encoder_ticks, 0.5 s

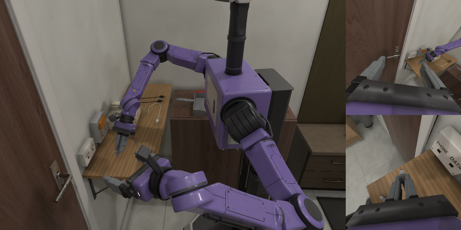R joints 105 31 55 102 84 30 2, 539 -14 101, 29 51 -81, 87 -50 0, 14. L joints 142 120 69 115 105 79 -61, 432 420 391, 70 -66 -28, -68 -74 4, 94. Torso joints 816. Base. Camera 324 887 839, -3 -84 -54, -100 6 -4
3246,2406,2679,3212,3007,2390,2067,14,3668,3409,2833,3359,3244,2944,1351,94,816,0,0,2048

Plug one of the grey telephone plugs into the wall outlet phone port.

3270,2308,2664,3200,2662,2497,2637,0,3668,3409,2833,3358,3245,2944,1350,94,816,0,0,2048
